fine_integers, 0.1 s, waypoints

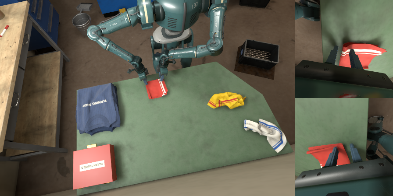R 298 -286 822, 22 18 -96, -97 0 -23, 36. L 294 -167 823, 22 -18 -96, 97 0 23, 35. Base. Camera 872 -294 1843, -39 -1 -92, 18 98 -8
29769,-28630,82239,-20391,19948,-512,3585,29385,-16668,82335,20341,19933,455,3501,0,0,0

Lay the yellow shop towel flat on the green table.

29278,-28739,83077,-20389,19959,-475,4000,28837,-16535,83176,20449,19976,308,4038,2,30,0
